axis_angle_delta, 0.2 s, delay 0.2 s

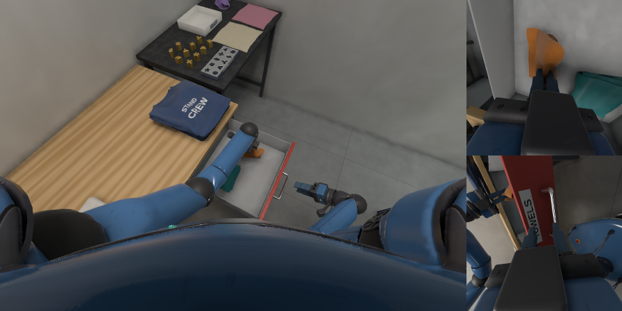R 342 -304 761, 46 70 -55, -26 -49 -83, 34. L 554 -84 754, 20 -9 -97, -87 44 -22, 10. Base. Head 0 63. Camera 94 0 1572, 46 0 -89, 0 -100 0

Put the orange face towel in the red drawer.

right position: 0.0 0.0 0.0
left position: -1.6 0.8 -2.1; rotation: -0.72 -0.67 -0.18 1.3; gripper: 0.1
base: 0.0 0.0 0.0
